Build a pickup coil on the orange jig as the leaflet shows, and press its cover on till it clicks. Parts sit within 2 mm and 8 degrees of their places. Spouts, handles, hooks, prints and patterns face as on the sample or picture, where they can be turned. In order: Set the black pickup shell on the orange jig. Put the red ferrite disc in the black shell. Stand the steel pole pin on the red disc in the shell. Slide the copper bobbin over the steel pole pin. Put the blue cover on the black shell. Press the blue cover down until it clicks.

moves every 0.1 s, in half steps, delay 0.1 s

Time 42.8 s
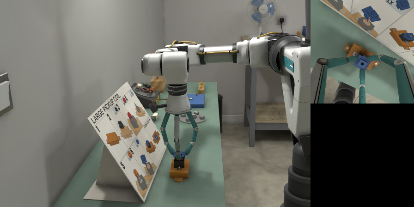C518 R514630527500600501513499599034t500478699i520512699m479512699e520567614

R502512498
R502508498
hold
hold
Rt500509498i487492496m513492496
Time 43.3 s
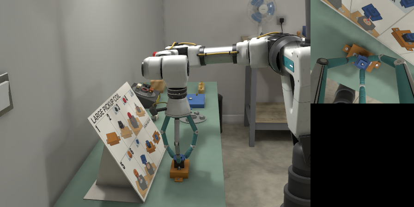C518 R514633527500600501513499599034t500478699i520512699m479512699e520569614

Rt500503499i495497499m505497499
Rt500499500i501500500m499500500
Rt500499500i501501500m499501500
Rt500498500i501501500m499501500
Ri501501500m499501500
R502498500
R504486499
R504472499498500500500t500498500i501500500
R504470499
Ri501500500m499500500
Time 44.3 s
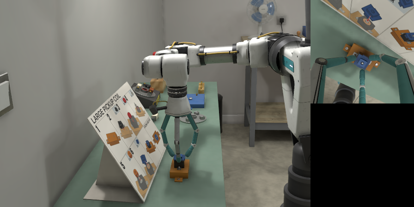C518 R514631527500600501513499599040t500474699i523514699m476514699e520568614

Rt500499500
hold
Ri501500500
R502498498t500501500i499499500m501499500
R502500498t500506500i494496500m506497500
R501502496t500502501i499500500m501500500
R502504498t500504500i494497499m506497499
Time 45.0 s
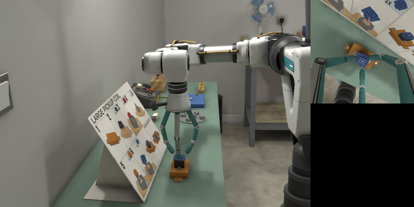C518 R514629527500600500513500599038t500475699i522513699m477513699e520567615

R502506498t500500501i499500500m501499500
R502506498t500505500i497498500m503498500
R502506498t500504500i497498501m503498501
R502510498t500505500
R502514498t500502500i498499500m502499500
